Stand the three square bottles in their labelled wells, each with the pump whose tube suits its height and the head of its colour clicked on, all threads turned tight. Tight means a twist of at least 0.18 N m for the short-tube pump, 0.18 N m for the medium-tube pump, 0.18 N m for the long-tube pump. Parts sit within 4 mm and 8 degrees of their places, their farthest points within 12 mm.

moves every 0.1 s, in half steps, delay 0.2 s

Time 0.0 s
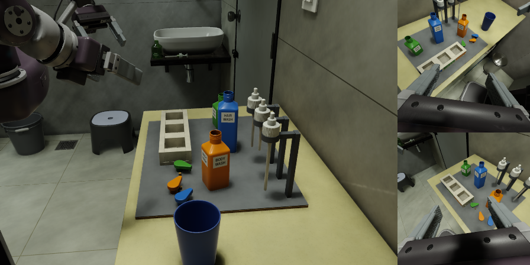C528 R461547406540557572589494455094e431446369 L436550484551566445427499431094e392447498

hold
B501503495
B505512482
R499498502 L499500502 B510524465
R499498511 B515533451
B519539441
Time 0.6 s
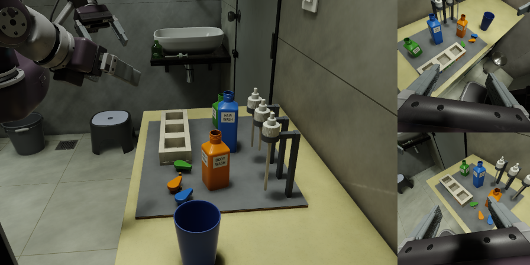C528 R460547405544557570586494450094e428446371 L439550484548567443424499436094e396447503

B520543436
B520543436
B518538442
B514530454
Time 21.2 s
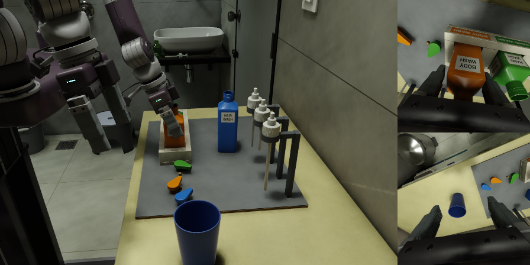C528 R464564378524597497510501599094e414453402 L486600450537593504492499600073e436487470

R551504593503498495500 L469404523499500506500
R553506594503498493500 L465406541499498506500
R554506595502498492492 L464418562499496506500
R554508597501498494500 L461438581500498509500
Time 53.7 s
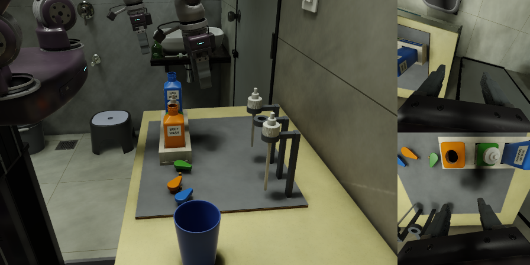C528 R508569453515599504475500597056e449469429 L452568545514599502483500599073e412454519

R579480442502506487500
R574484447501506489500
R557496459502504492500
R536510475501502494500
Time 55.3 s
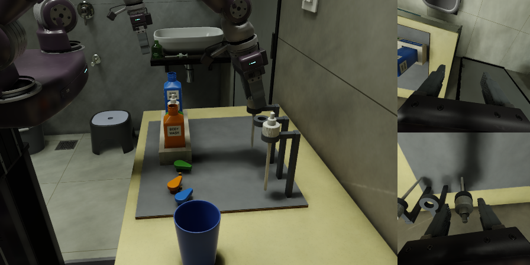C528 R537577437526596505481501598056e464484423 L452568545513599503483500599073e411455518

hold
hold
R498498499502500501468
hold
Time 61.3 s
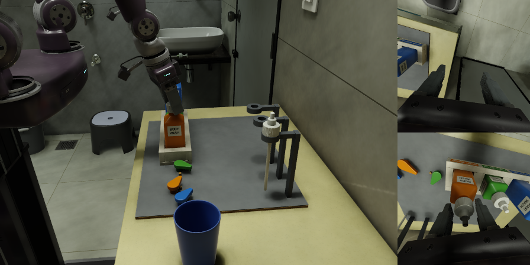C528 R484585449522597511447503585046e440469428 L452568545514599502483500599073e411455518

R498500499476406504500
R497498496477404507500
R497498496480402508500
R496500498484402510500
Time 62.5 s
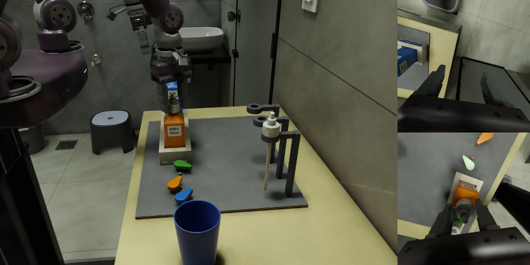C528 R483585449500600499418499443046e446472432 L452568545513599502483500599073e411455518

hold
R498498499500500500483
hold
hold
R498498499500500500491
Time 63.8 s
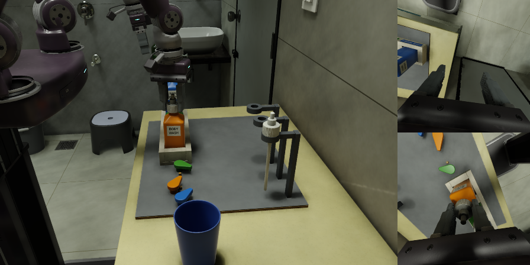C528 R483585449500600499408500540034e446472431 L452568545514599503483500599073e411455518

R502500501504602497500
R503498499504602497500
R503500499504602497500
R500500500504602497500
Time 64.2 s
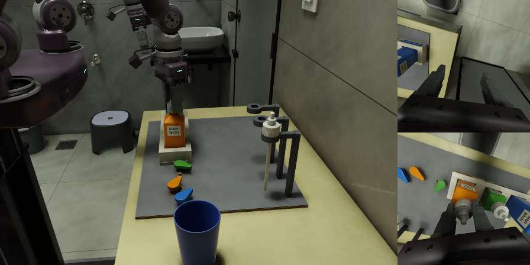C528 R483585449500600500464500593034e446472431 L452568545514599502483500599073e411455518

R500500500504602497500
R502500501504602497500
R502500501504604497500
R502500501504602495500
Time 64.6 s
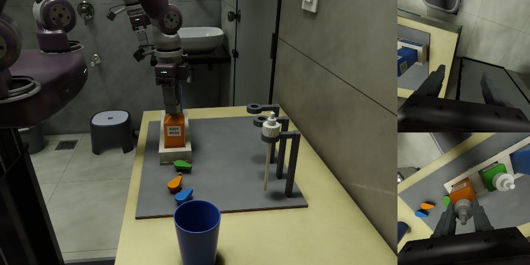C528 R483585448500600499532501595034e445472431 L452568545514599503483500599073e411455518

R504500502504602495500
R504500502504602495500
R504500502504604495500
R504500500503602495500
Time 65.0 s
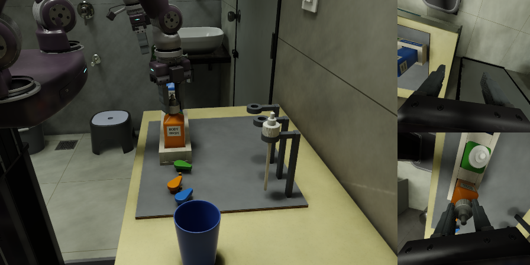C528 R483586448500600498594501535034e446472432 L452568545514599503483500599073e411455518

R504500500503602495500
R504500500503602493500
R505500498502592492500
R505498498501572494500
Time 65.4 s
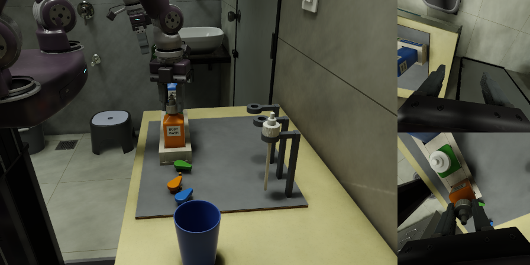C528 R483586449499600498591500459034e446472432 L452568545514599502483500599073e411455518

R505498498500546496512
R504498497500520496500
R499500497
hold
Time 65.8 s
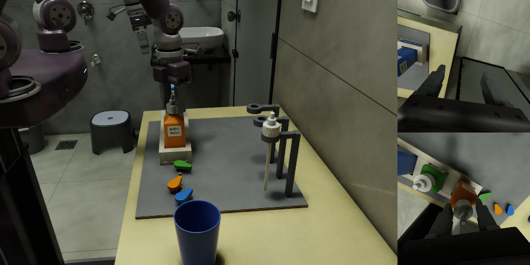C528 R484586449500600498569499428046e446472432 L452568545513599502483500599073e411455518

R498498499501476498500
R498498499498432499500
R498498499498404499500
R498498499498396499500
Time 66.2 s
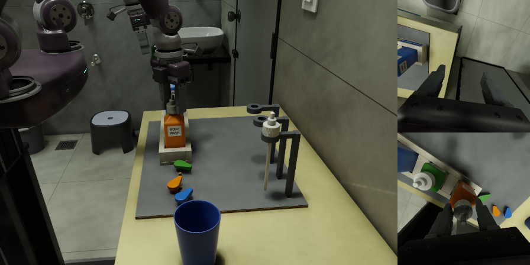C528 R484586449502600498585498447046e445472432 L452568545513599502483500599073e411455518

R498498499498396499500
R496498498497396501500
R497498496497394501500
R499500497497394501500
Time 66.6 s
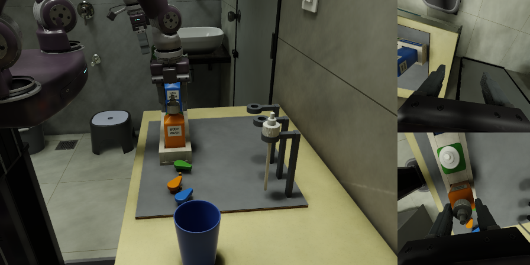C528 R484586449502600499599498514046e445472432 L452568545513599502483500599073e411455518

R498500499500396500500
R496498498500396500500
R496498498498396499500
R498498499497394501500
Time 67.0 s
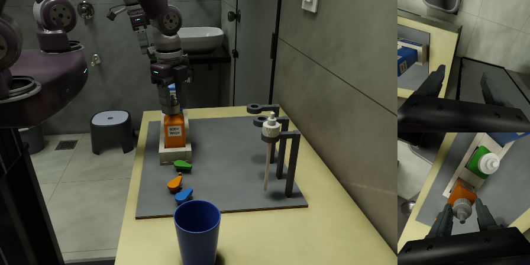C528 R484586449502600501550499587046e445472431 L452568545513599502483500599073e411455518

R498498499497394501500
R498498499498396499500
R496500498498396499500
R497500496498394499500
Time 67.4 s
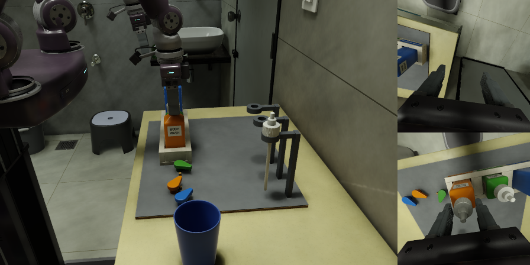C528 R484586449501600501481500598046e445472431 L452568545513599502483500599073e411455518

R499498497498408499500
R498498499498434499500
R498498499498460499500
R496498498500484500500
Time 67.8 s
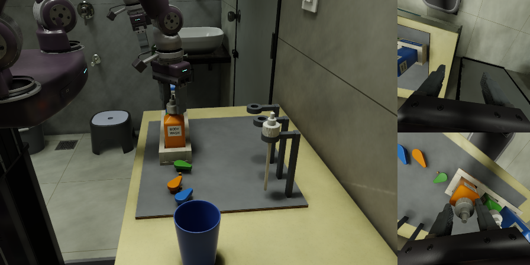C528 R484586449501600501421500561046e446472431 L452568545513599502483500599073e411455518

hold
hold
hold
R499498497500500500483
hold
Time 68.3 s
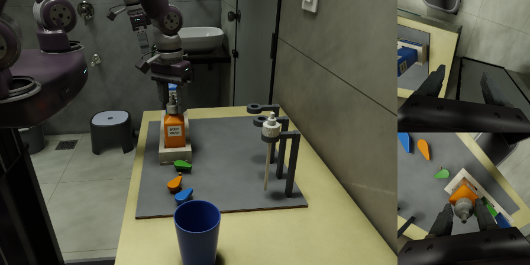C528 R483586449500600501414500551046e446472431 L452568545513599502483500599073e411455518

hold
R498500499500500500492
R498500499500524500500
R498500499502564501500
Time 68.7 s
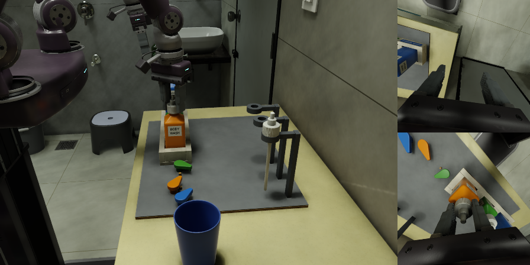C528 R483586449500600500414500551034e446472431 L452568545513599502483500599073e411455518

R498502499502590501500
R498502499502598501500
R498502499504598500500
R498502499504598500500
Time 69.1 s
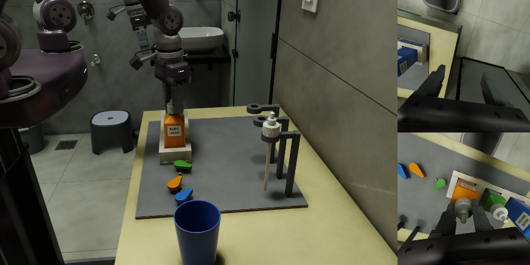C528 R483586449500600500458500591034e446472431 L452568545514599502483500599073e411455518

R500502500504598500500
R500502500504600500500
R499502502504592500500
R501502503505574498500
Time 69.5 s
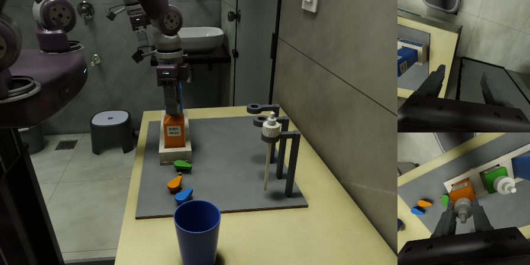C528 R483586448500600500532500595034e446472431 L452568545514599503483500599073e411455518

R501502503505564498500
R502502501505562498500
R502502501505560498500
R501502503504560497500
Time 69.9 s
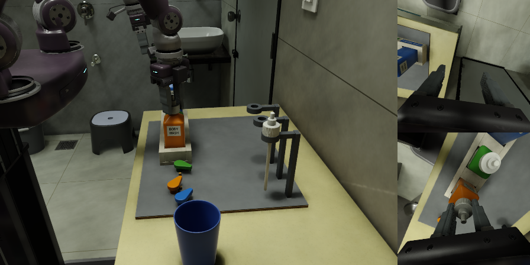C528 R483586448500600500576500565034e446472431 L452568545514599503483500599073e411455518

R503502504504562497500
R504502502504562495500
R504502500504560495500
R504502500504560495500
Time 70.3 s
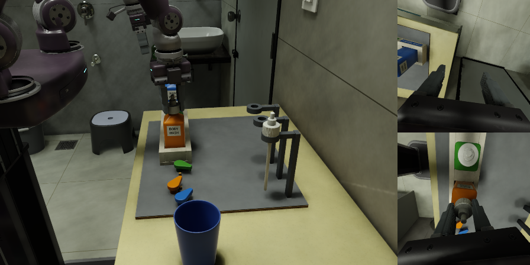C528 R483586449500600500597500523034e446472431 L452568545514599503483500599073e411455518

R501500498500500500500
hold
hold
hold
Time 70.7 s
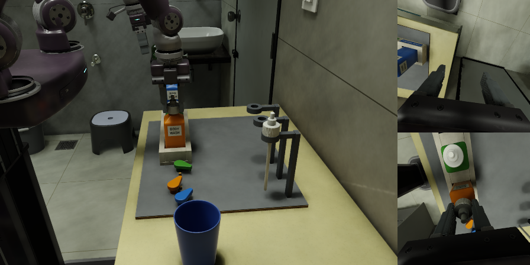C528 R483586449499600499599501512034e446473431 L452568545514599502483500599073e411455518

hold
R498500499501502498500
R498504499501514498500
R498506499500524500500
R499506497500524500500
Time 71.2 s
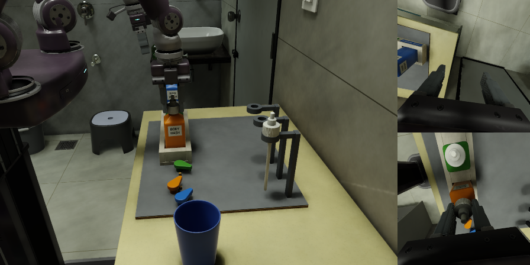C528 R483586449500600499600500508034e446472431 L452568545514599502483500599073e411455518

R499506497501522498500
R501506498501520498500
R501506498500518500500
R501506498503514499500
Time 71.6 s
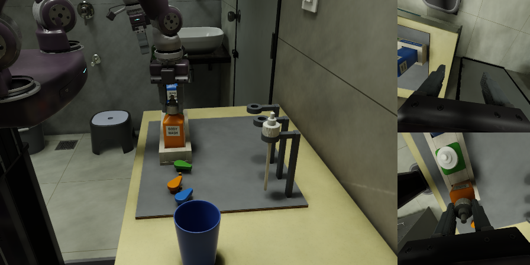C528 R483586449500600499600500493034e446473431 L452568545514599502483500599073e411455518

R501500498500500500500
hold
hold
hold
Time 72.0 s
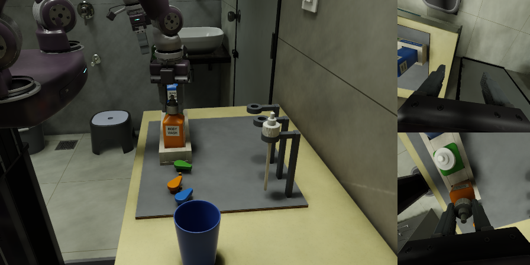C528 R483586449499600499599501489034e446473431 L452568545514599502483500599073e411455518

hold
R499500497500484500500
R499500497498470499500
R498500499498478499500
R498500499500492500515
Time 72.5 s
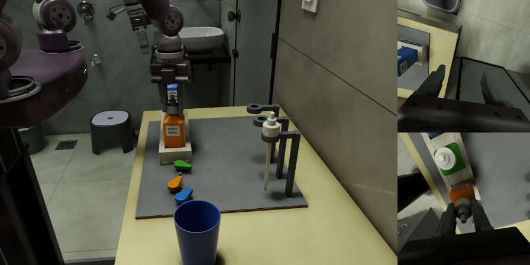C528 R483586449499600499600501494034e446473431 L452568545514599502483500599073e411455518

hold
hold
hold
R496494498
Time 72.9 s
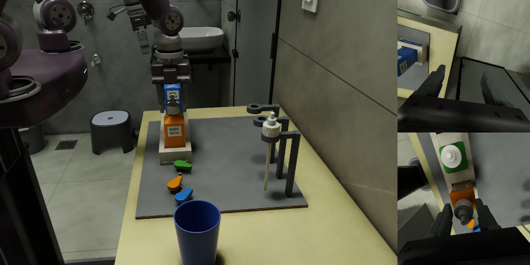C528 R483586449499600499600501504049e446473432 L452568545513599502483500599073e411455518

R496474498
R501454494501498498500
R517448479500486496500
R533450463498470490507
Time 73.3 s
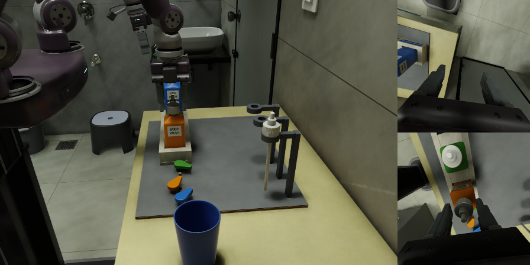C528 R483584449499600499600501504049e445471431 L452568545513599502483500599073e411455518

R554458444495452487500
R569464431493442483500
R575472423492436480500
R575476423487436481500
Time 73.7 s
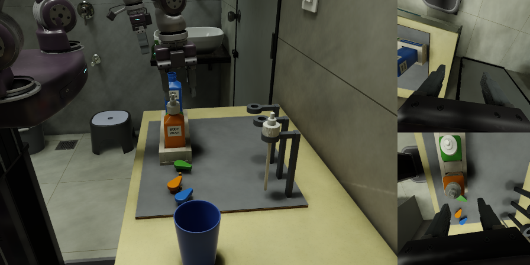C528 R491574441506600499596494526056e441466425 L452568545514599502483500599073e411455518

R575478423485436480500
R575478423483436481500
R576478421478436481500
R575478423478438481500
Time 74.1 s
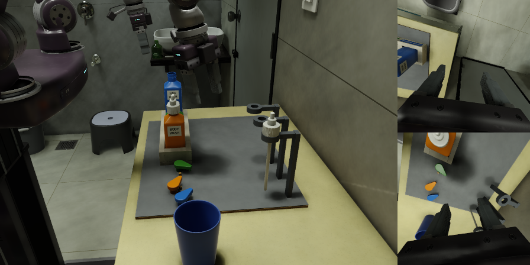C528 R508568425521598498571486569056e444466417 L452568545514599502483500599073e411455518

R574480424476442480500
R569488429476446482500
R556498447480460486500
R537508469486476491500
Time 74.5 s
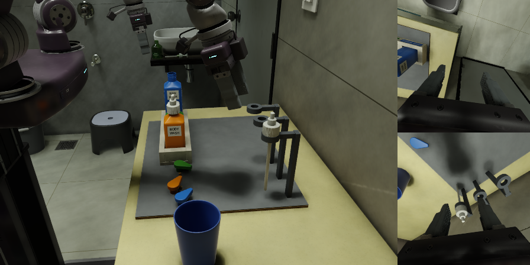C528 R525564409535594497529492595056e448468410 L452568545514599502483500599073e411455518

R518508486494488495500
R504502495
hold
hold
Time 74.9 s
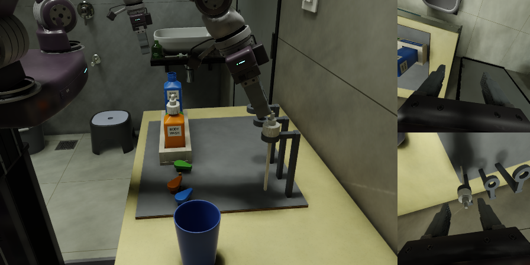C528 R534565401542591497507500600056e453472407 L452568545513599503483500599073e411455518

hold
hold
hold
R499498502
hold
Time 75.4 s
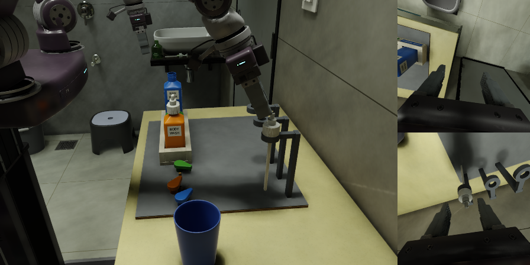C528 R534565401542591497507500600056e453472407 L452568545513599503483500599073e411455518

hold
hold
R506520501
R516542503502498501500
R523550502
